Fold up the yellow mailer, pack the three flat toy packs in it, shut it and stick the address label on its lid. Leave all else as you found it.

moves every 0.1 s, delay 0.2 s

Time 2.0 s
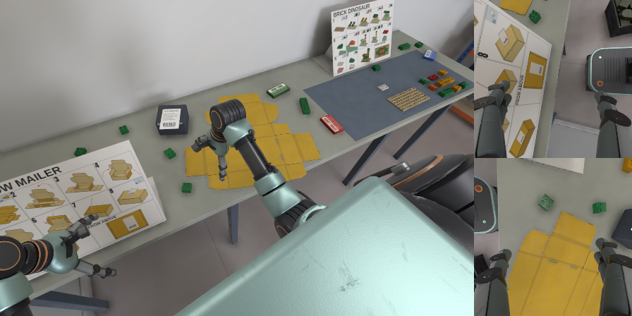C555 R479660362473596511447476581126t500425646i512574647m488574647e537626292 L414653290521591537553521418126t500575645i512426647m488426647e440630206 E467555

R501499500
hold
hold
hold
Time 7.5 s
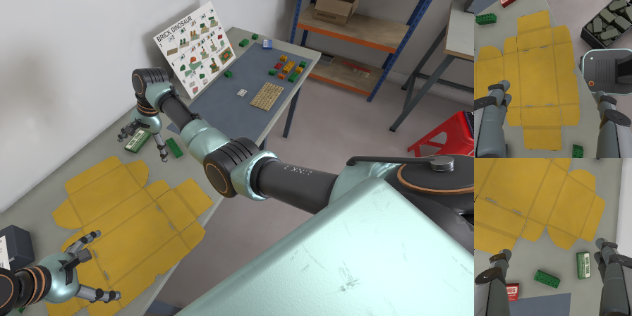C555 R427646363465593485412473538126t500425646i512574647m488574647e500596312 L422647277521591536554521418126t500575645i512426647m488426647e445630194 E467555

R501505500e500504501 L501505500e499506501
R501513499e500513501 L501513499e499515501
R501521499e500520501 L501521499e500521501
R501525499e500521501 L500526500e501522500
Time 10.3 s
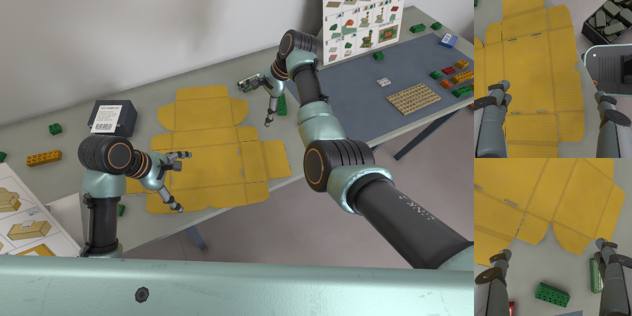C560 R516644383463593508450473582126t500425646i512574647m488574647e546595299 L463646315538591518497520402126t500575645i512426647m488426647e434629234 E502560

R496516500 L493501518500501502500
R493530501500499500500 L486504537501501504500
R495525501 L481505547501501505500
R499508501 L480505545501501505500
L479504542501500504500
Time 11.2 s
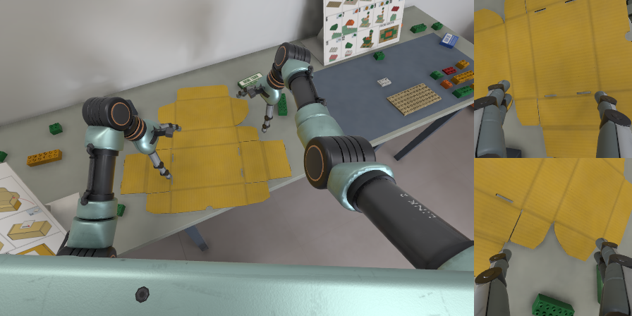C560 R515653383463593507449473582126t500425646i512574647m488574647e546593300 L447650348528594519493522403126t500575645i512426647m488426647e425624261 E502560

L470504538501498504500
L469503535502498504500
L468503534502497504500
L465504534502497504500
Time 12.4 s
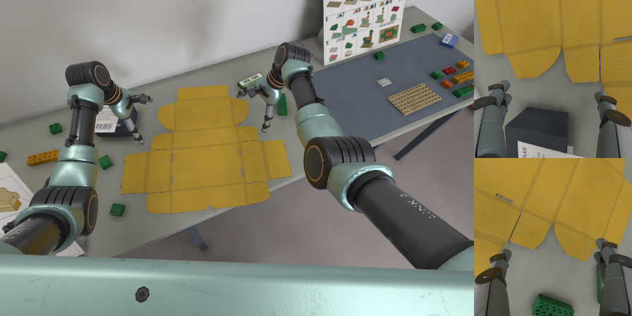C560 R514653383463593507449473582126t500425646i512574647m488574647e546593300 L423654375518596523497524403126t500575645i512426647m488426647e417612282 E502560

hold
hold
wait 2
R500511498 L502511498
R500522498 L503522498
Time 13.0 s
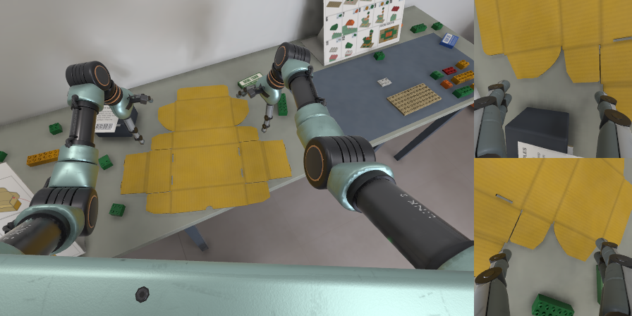C560 R515653383463593507449473582126t500425646i512574647m488574647e546593300 L423654374518595523497524403126t500575645i512426647m488426647e417612282 E502560

R501523498 L502523498
R501516498 L501516499
R500510498 L500511499
R500507497 L500507499
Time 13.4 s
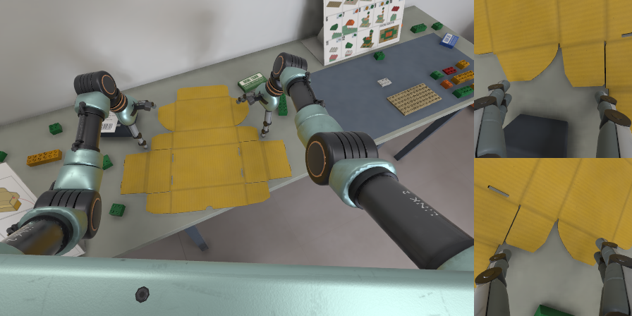C560 R514662383463593507449473582126t500425645i512574647m488574647e547591301 L423662374518595523497524403126t500575645i512426647m488426647e419613281 E502560

R501508497 L500508498
hold
hold
hold
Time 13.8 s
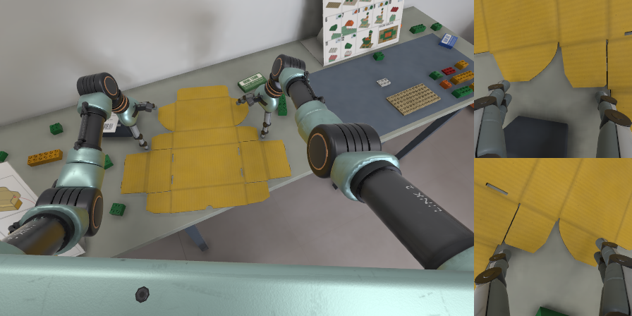C560 R514662384464593506449475582126t500425646i512574647m488574647e547588304 L423663375518596522497523403126t500576645i512426647m488426647e419612284 E502560

R500507498
hold
R500507498502500502500 Lt500499501
hold
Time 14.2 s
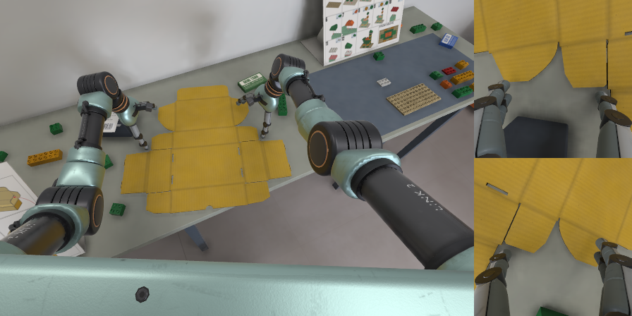C560 R514662384464593506449475582126t500425646i512574647m488574647e547587305 L423663375518596521497522403126t500576645i512426647m488426647e420612284 E502560

hold
R496504493 L505504494t500499500
R494502488 L510501490
R498501488t500499500 L516501486
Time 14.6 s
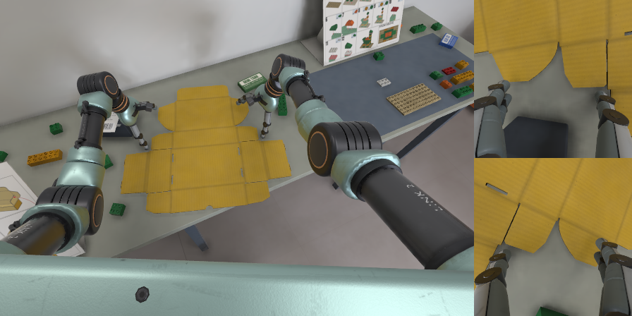C560 R514662383464593506449475582126t500425646i512574647m488574647e547589303 L424662374518596521497522403126t500574646i512426647m488426647e420612283 E502560

R508501491 L518501485
R515501493 L521501482t500501499
R518501494 L523502481
R519502495 L524501480t500501500
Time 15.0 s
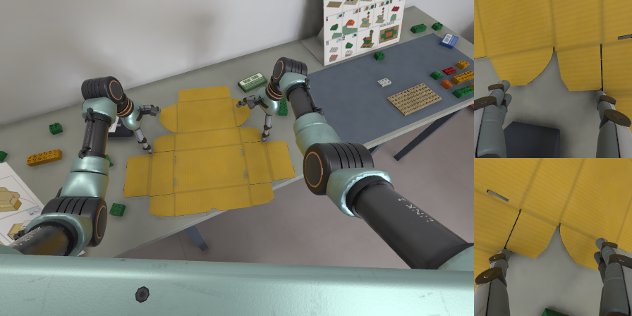C560 R517662380464593507449474582126t500423645i512574647m488574647e547597297 L430662368518596522496523403126t500574645i512426647m488426647e422617277 E502560

R519502495t500502500 L526502480t500501500
R519502494 L525501480
R519502494 L525501480
R517502494t500502501 L523501482
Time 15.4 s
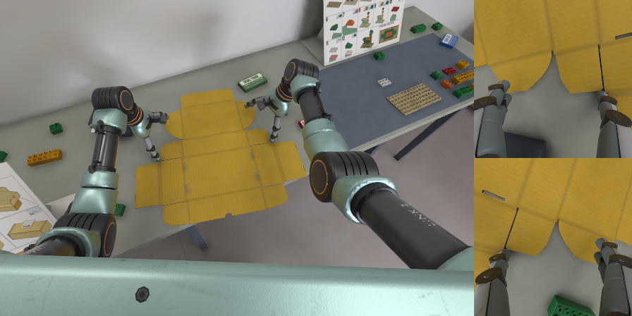C560 R525662379463593507449474582126t500424645i512574647m488574647e551601295 L439662360518596522496524403126t500576645i512426647m488426647e427621270 E502560

R513502495 L519501485
R508502496 L512501491
Lt500498501
R502500500 L501499500
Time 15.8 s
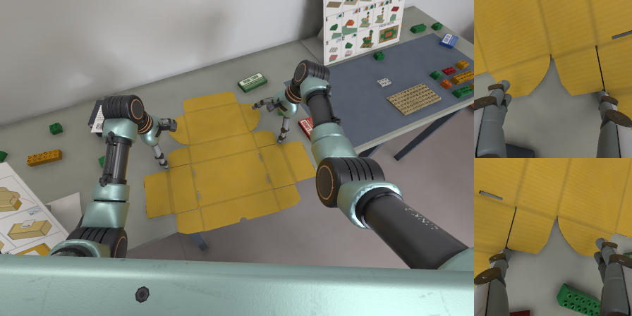C560 R529662378463593507449473582126t500426646i512574647m488574647e554602294 L444662356518596523496524403126t500577645i512426647m488426647e431624265 E502560

R503496503 L498495502t500497501
R504483504 L497482503
R502472502t500499500 L498472501
R501477499 L499477499t500501500
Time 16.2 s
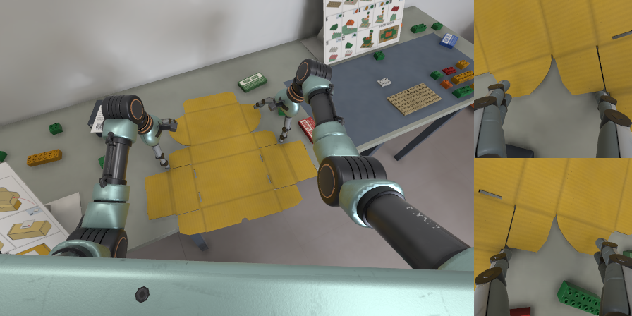C560 R530658379463593507449473582126t500426646i512574647m488574647e554602294 L443658357518596523497524403126t500574646i512426647m488426647e430623266 E502560

hold
hold
hold
R500499500
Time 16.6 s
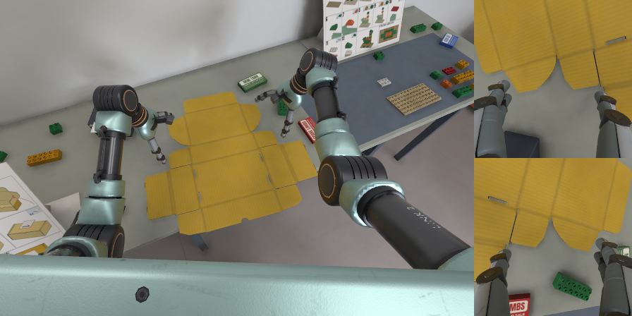C560 R530654379463593508449473582126t500425646i512574647m488574647e554602295 L443654357518596523497524403126t500575646i512426647m488426647e429623267 E502560

hold
hold
hold
hold
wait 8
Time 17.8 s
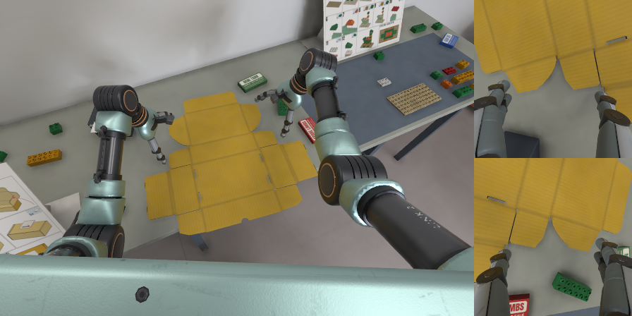C560 R530654379463593508449473582126t500425646i512574647m488574647e554602295 L443654357518596523497524403126t500575646i512426647m488426647e429623267 E502560

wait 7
R495500498499502502500t500504500i500496500m500496500 L500499501499494499500t500496500i500504500m500504500
R490501498499505503500t500512500i500488500m500488500 L500500503498488498500t500488500i500512500m500512500
R487501498498506504500 L499500505498485497500i500512500m500512500
R487501498498506504500t500510499i500489499m500489499 L499500505498485497500t500490500i500511500m500511500
R488500499498506504500t500507499i500489499m500489499 L499500504498486497500t500493500i500511500m500511500
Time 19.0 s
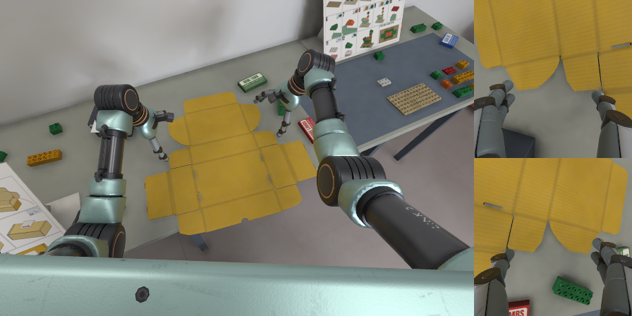C560 R526655379459591508456473585110t500436646i512562647m488562647e553602294 L443655358518596524514522403110t500564646i512438647m488438647e430623268 E502560

R488501498498506504500t500506500i500489500m500489500 L500500504498486497500t500494500i500511500m500511500
R488501498498506505500t500506500i500488500m500488500 L500500504498486496500t500494500i500511500m500511500
R487501498498506505500t500506500i500487497m500487497 L500500504498485496500t500494499i500511499m500511499
R487501498498506504500t500508500i500488494m500488494 L499500504498485497500t500493500i500511495m500511495
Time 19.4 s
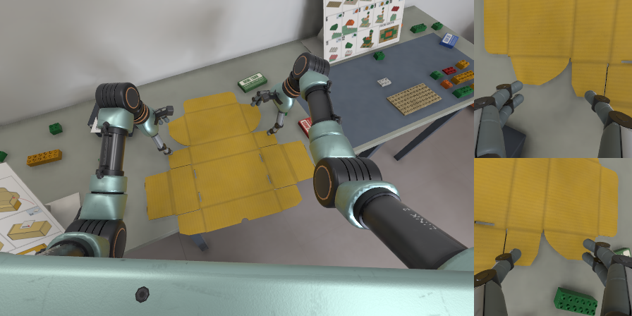C560 R521655378454589509465473590089t500443646i512549647m488549646e552602294 L443655360518595524534517408089t500557646i512450647m488450647e430622270 E502560

R488501498497506504500t500508500i500487487m500487487 L499500504498486497500t500492499i500512490m500512490
R489501498497506504500t500509499i500489487m500489487 L499500504498486497500t500491499i500513485m500513485
R489501498498506504500t500509495i500496493m500496493 L499500504498485497500t500491496i500511488m500511488
R488501497498505504500t500510492i500497496m500497496 L500500503498485496500t500491493i500510493m500510493
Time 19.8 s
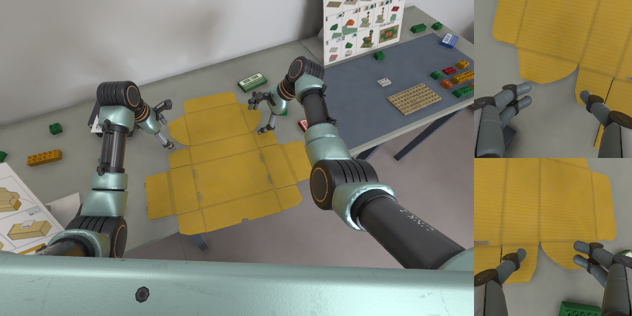C560 R516656378450586510474475593063t500453645i512533633m488533633e550603293 L442656363517595525554512417063t500547645i512467635m488467635e430621271 E502560

R488501497497505505500t500510488i500499498m500499498 L500500503498486496500t500491490i500510498m500510498
R488500498497506505500t500510490i500500499m500500499 L499500504499486497500t500488487i500506499m500506499
R489501498497506504500t500509498i500496498m500496498 L499500505499486497500t500489491i500505500m500505500
R489501498497505504500t500497503i500500499m500500499 L500500504498486497500t500491495i500503500m500503500
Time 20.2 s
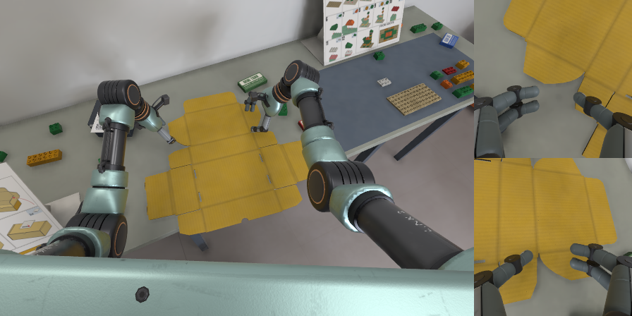C560 R510657378446583510484477596048t500466633i512532631m488532631e549603292 L442656364516595526571507430040t500533633i512476631m488476631e431621272 E502560

R489501498497505504500t500499499 L500500503498486496500t500494498
R490500498497506504500t500502496i500498499m500498499 L500500503498486496500t500495500
R489501497497506504500t500510495i500493498m500493498 L499500504498485497500t500495500
R489501497497506504500t500501496i500501500m500501500 L499500504498485497500t500494499i500502499m500502499
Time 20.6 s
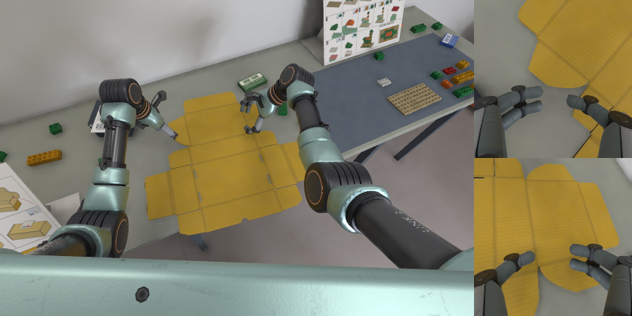C560 R506658377442581511493481598045t500468632i512530630m488530630e547604292 L442657366516595526584501446030t500525630i512479631m488479631e431620273 E502560

R489501497497505504500 L500500504498486496500t500497500i500501500m500501500
R490501497496505504500t500496499 L500500504499486496500t500499499i500502499m500502499
R490501497496505504500i500502501m500502501 L500500504499486497500t500501500i500499500m500499500
R490500498497506504500 L500500503498485497500
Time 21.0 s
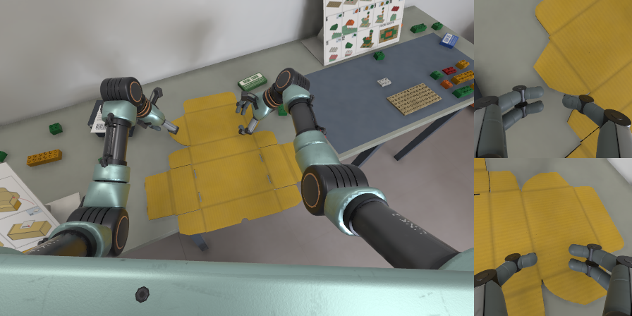C560 R501659377438578511501486599046t500468629i512531630m488531630e546604291 L441657369515595527593495464025t500522629i512480630m488480630e431620275 E502560

R491500497497505504500 L500500503498486496500
R494500498 L500500503498486496500
R498499499499501501500 L499500504498486496500
R500499499 L500500504499486497500
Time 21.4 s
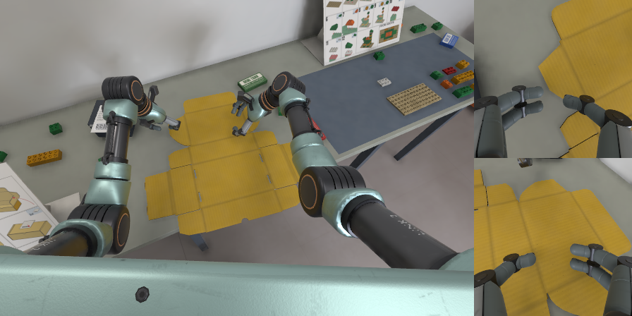C560 R498659376436576512507490599047t500468630i512531631m488531631e545604290 L441658370515595527598490482026t500522629i512479630m488479630e432619276 E502560

L500500504499486497500
L500500503498485496500
L499500503498485496500
L499500503499486496500
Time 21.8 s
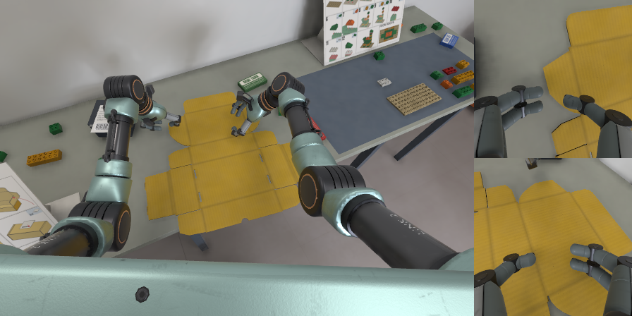C560 R497659376436576512508491599047t500468630i512531631m488531631e545604291 L441658372514595527598483506026t500522629i512479630m488479630e432618278 E502560

L500500503499487497500
L500499502499492498500
L501499500
hold
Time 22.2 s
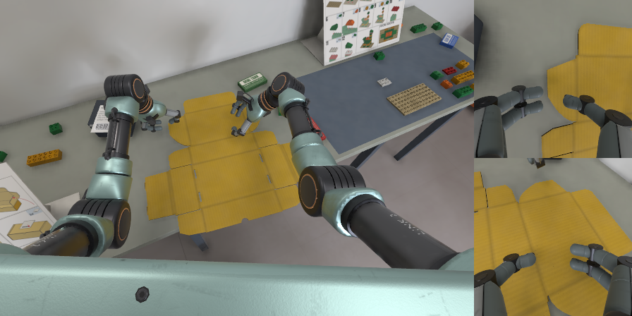C560 R498659376436576512508491599047t500468630i512531631m488531631e545604290 L441659374514595528596480521026t500522629i512479630m488479630e432618279 E502560

hold
R499512501501503501500 L501504502
R498524504501506502500 L502510505
R498526503 L502514506
R500516501 L502512506
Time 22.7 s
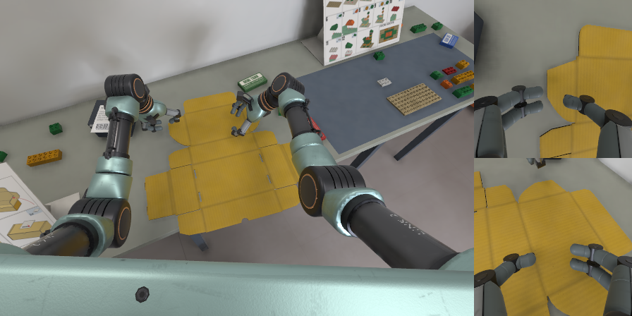C560 R497663377435575514510490599047t500468630i512531631m488531631e545604291 L441660374514595528596480521026t500522629i512479630m488479630e433617280 E502560

R501511499 L501508503
R502509497
hold
R502508496499500500500
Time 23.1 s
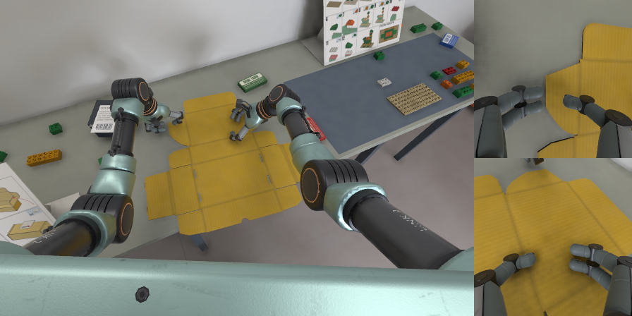C560 R496668379435574517513489599046t500468629i512531631m488530629e546601294 L441665377514595528596480521026t500522629i512479630m488479630e433617281 E502560

Rm500501503
Rm500502503
hold
hold
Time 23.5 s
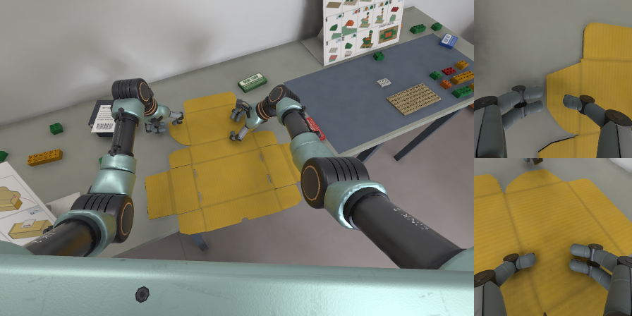C560 R496668379435574517513489598046t500467629i512531631m488530629e546601294 L441665377514595528596480521026t500522629i512479630m488479630e433617282 E502560

Rm500503504
hold
Rt500501501 L500500502
Rm500504505
Rt500501501
hold
R502509496m500505505
L500501500
R502512496m500506505 L500507500
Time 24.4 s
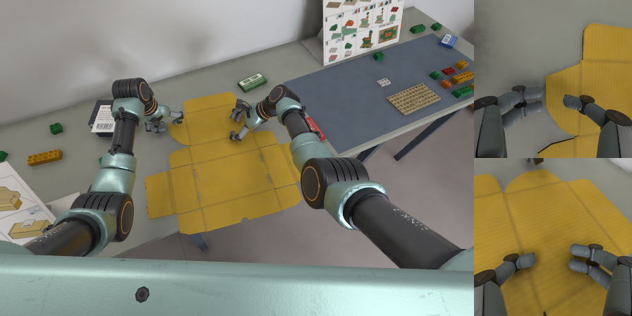C560 R496668380435574518513488598046t500468630i512531631m488529630e546601294 L441665378514595528596480521026t500522629i512479630m488479630e433616282 E502560

R502515496 L502514499
R502516496498500500500m500507505 L509512501
L515505505
Rt500502501m500508505 L513497506
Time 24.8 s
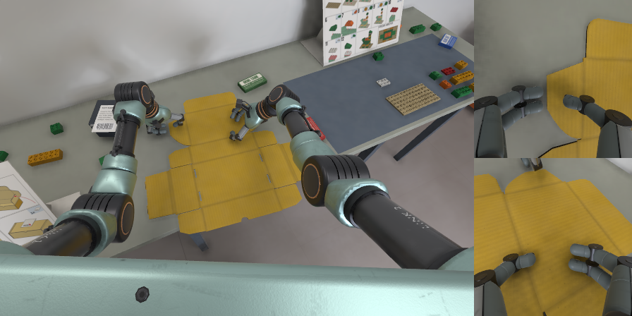C560 R496669381435574518513488598046t500467629i512531631m488529630e546600297 L442669378514595528596480521027t500522629i512479630m488479630e435617283 E502560

Rm500509506 L508493504
L505491503m500506499
Rm500510506 L505490503
L506489504m500509497
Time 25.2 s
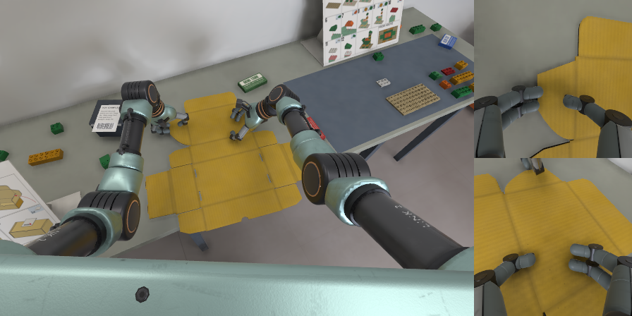C560 R497669381435574518513488598046t500467629i512531631m488529629e546600297 L445666379514595528596480521029t500522629i512479630m488473632e437616284 E502560

Rt500503501m500511506 L507488504m500510497
L508488504m500512496
Rm500511507 L509489504m500513495
Rm500512507 L511489505m500514495
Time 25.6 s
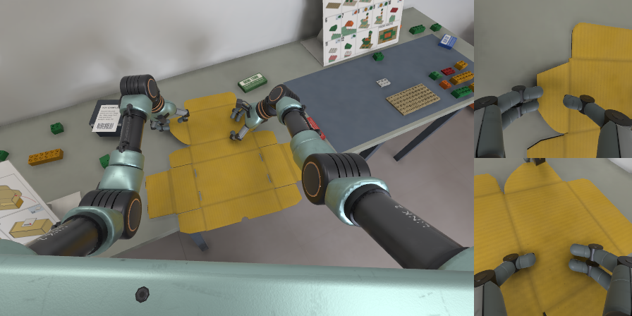C560 R497669381435574518513488598045t500468629i512531631m488529629e546600297 L446662379513595528596480521030t500523629i512479630m488473633e438616285 E502560

L513490505m500514495
Rm500513507 L515492506m500513496
Rt500502502 L515496505
L511500503m500507499
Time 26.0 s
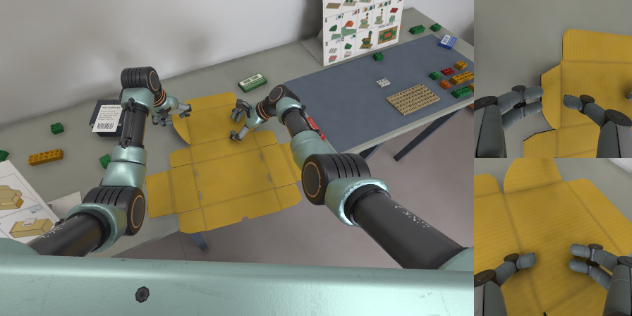C560 R497669381435574518514488598045t500468629i512531631m488530629e546600297 L450656381514595529596480520024t500523629i512479630m488483627e440615287 E502560

Rm500514507 L506503502m500503501
Lm500497502
Rt500501501 Lm500493503
Rm500515507 Lm500492503
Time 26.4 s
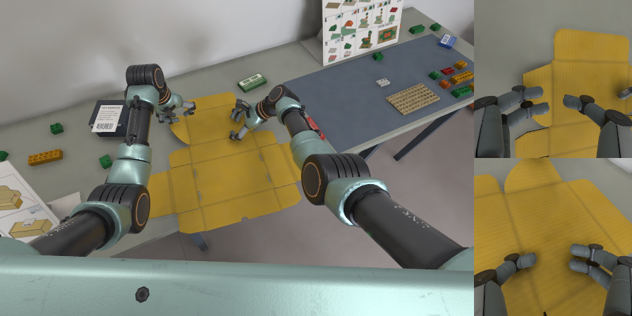C560 R496668380435574518513488598045t500469630i512531631m488530630e546600297 L452656381514595528596480521023t500522629i512479630m488486628e442614287 E502560

hold
Rm500516508 L499502502
L499503503
Rt500500501 L499503503
